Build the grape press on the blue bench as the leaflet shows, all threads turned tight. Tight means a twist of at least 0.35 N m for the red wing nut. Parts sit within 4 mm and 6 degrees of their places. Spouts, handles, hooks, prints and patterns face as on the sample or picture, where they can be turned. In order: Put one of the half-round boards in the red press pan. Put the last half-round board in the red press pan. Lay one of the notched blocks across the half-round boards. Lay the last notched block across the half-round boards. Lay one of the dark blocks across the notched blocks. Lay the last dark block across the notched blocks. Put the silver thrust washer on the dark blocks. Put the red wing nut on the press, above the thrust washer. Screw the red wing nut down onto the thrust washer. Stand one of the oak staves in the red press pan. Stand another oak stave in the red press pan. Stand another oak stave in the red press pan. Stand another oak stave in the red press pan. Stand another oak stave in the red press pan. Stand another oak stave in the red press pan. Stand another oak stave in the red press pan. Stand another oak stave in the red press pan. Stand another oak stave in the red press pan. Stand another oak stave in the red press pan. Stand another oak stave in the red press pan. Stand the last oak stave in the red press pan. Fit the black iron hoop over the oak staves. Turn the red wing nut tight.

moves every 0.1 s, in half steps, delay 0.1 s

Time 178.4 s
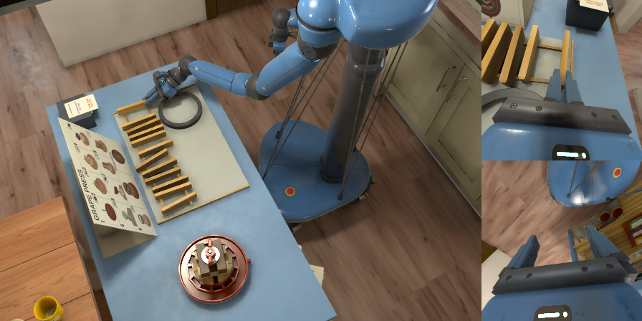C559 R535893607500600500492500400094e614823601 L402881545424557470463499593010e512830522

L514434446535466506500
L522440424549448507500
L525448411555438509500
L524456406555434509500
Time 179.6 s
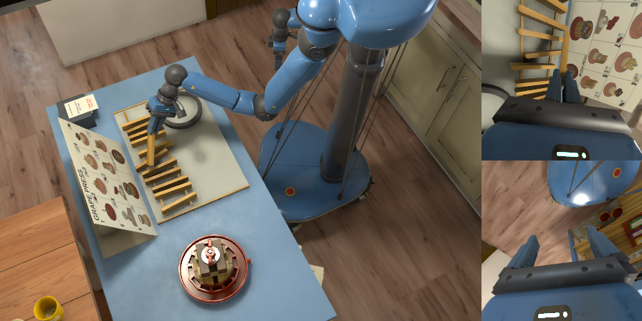C559 R535893607500600500492500400094e614823601 L418852488457580458430442459010e516835503

L530474392527424515500
L530474392524424515500
L530476392521424515500
L532476391518424515500
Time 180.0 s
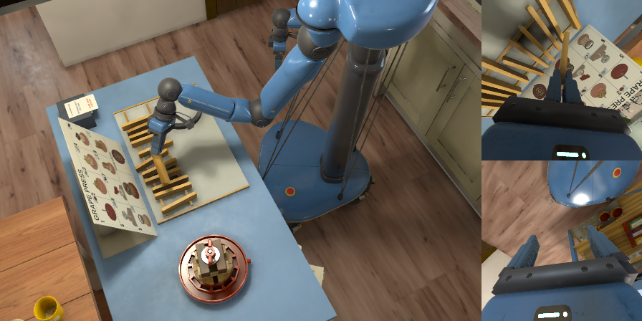C559 R535893607500600500492500400094e614823601 L424847464473585456473449419010e512834496

L532478391514424517500
L532478391511422517500
L533480392509422518500
L532480394506422518500
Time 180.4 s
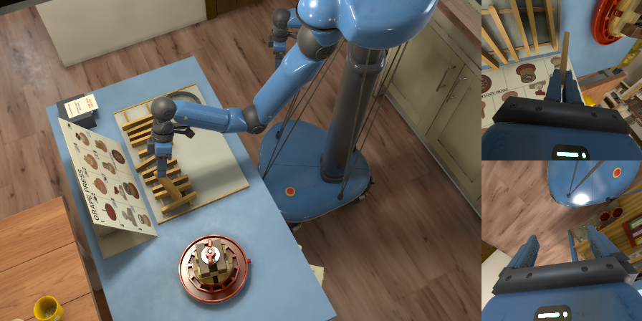C559 R535893607500600500492500400094e614823601 L431842440489588454530459414010e506830487

L530482392503420518500
L530484392500420518500
L531486395497420519500
L531488395493420520500
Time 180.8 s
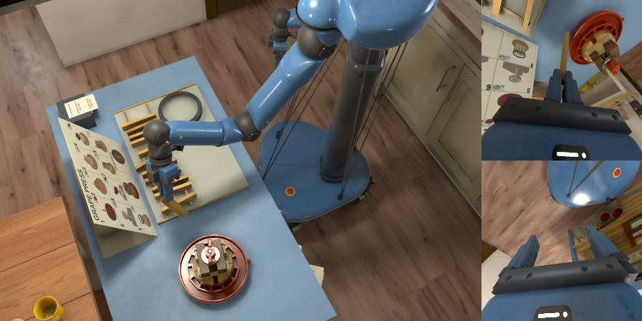C559 R535893607500600500492500400094e614823601 L438839416505589454579468447010e500824475

L531490395489420519500
L531494398487420518500
L531498398483420517500
L530504399480420517500
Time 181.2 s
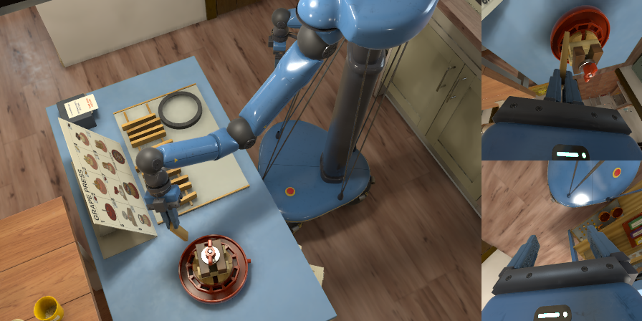C559 R535893607500600500492500400094e614823601 L445837393521587455598479506010e496815463

L527512403477424518500
L525520408476430516500
L521526426481450513500
L514528446488470508500
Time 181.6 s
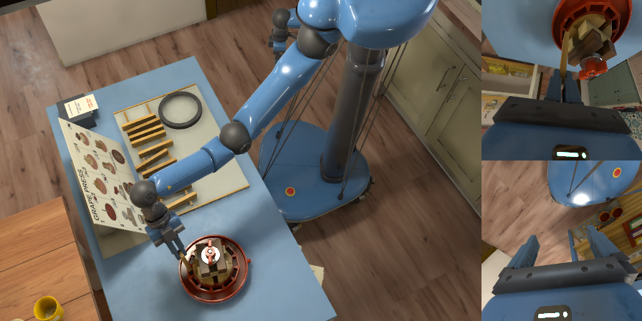C559 R535893607500600500492500400094e614823601 L451841372536583457581495559010e491802450

L508524465493486505500
L504518480
L502512488
L500508494
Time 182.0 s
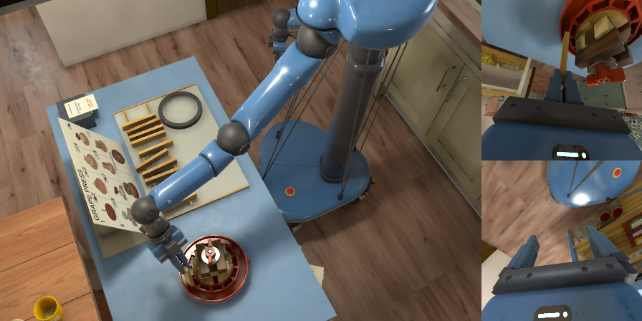C559 R535893607500600500492500400094e614823601 L453846365538582457575500566010e490794444

hold
hold
L500498500
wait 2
L503504503
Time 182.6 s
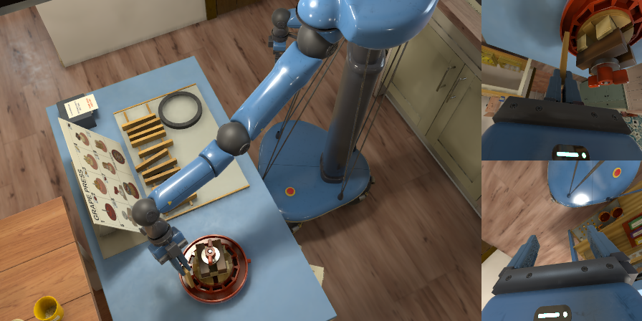C559 R535893607500600500492500400094e614823601 L453846365538582457575500566010e490793443

L508508506
L512512513
L519514518
R500500500 L514520514
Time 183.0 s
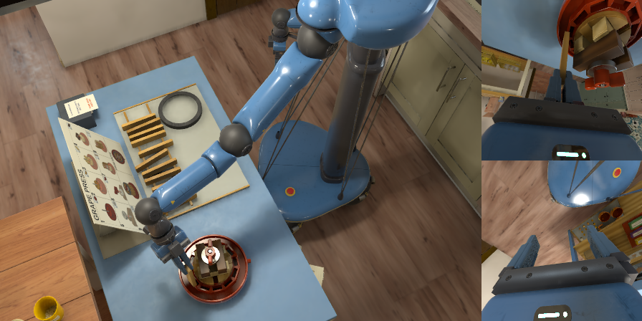C559 R535893607500600500492500400094e614823601 L455849367537582457575500566010e492797445

L508526506
L503530503
L502530501
L502538501
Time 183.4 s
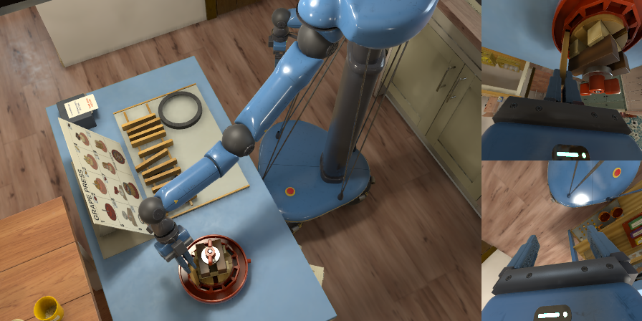C559 R535893607500600500492500400094e614823601 L456852368538581456575501566010e493801447

L501542498
hold
hold
L504542495
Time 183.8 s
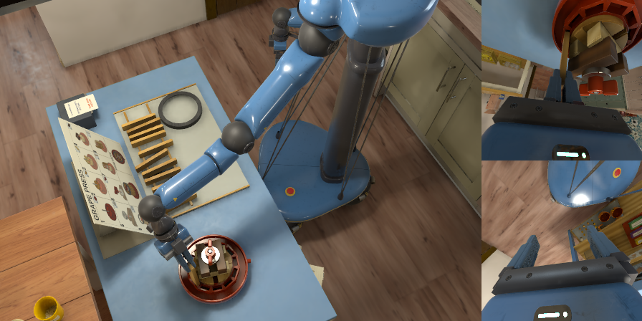C559 R535893608500600499492499400094e614823601 L456852369539580454575501566010e492800447

hold
hold
L504536495
L504526495
L503514497
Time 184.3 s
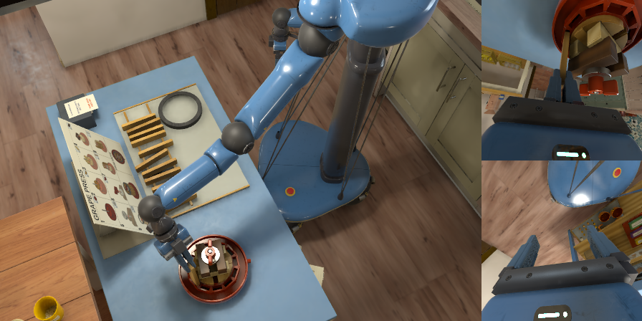C559 R535893608500600500492500400094e614823601 L456852369539580455575501566010e492800447

L501500498
L502484501
L500472503
L500470503
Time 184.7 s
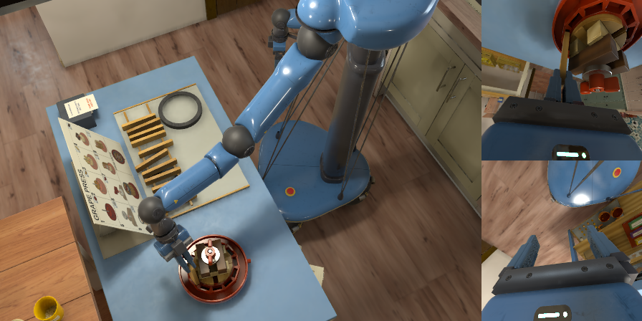C559 R535893607500600500492500400094e614823601 L456850368537582457575500566010e494802447

L500478503
L499488502
hold
hold
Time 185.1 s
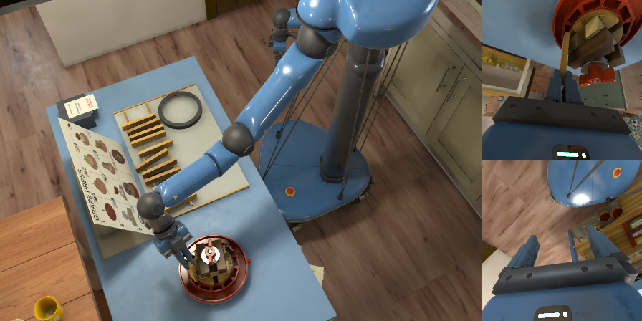C559 R535893607500600500492500400094e614823601 L456846369537582457575500566010e493801447

hold
hold
L498498499
L497498495
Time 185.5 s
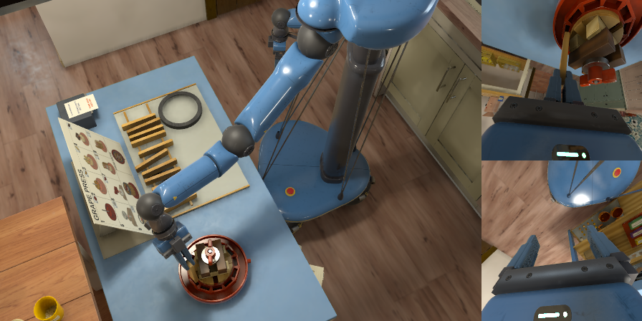C559 R535893607500600500492500400094e614823601 L456846369538582457575500566010e493801447

L493498486
L489496483500498500500
L490498484
L492500488
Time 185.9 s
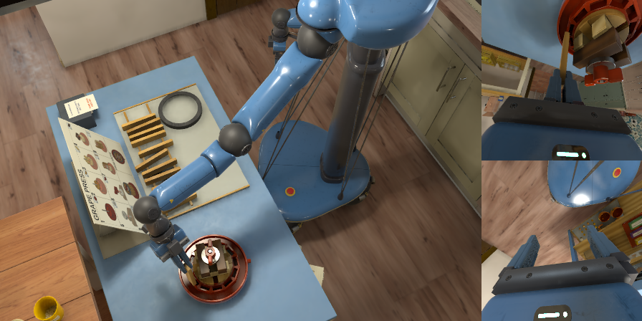C559 R535893607500600500492500400094e614823601 L454846366538582458574500567010e491796445

L495500493
L497498497
L498500499
hold
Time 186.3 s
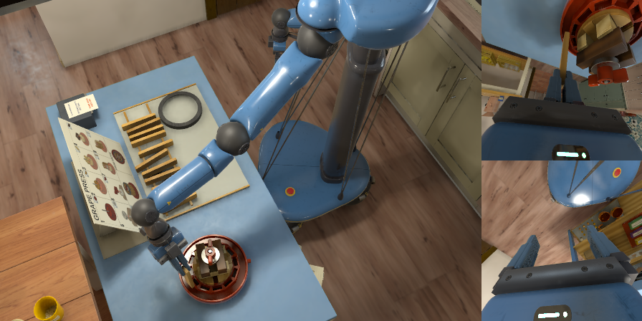C559 R535893607500600500492500400094e614823601 L453846364538582458574500567010e490792443

hold
hold
L505504504
L509508508502500501500
L515512513
